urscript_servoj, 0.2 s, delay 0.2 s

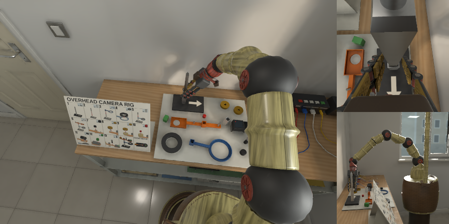R joints -17 32 28 72 41 53 -116, 636 343 956, -13 51 -85, 96 27 2, 41. Torso joints 253. Camera 43 219 1728, 48 19 -86, 36 -93 0
servoj([-0.3037, 0.5639, 0.4930, 1.2614, 0.7195, 0.9234, -2.0256])
rq_move(175)
set_torso([0.253])

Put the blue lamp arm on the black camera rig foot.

servoj([-0.2760, 0.5277, 0.4758, 1.2732, 0.6923, 0.9687, -2.0109])
rq_move(188)
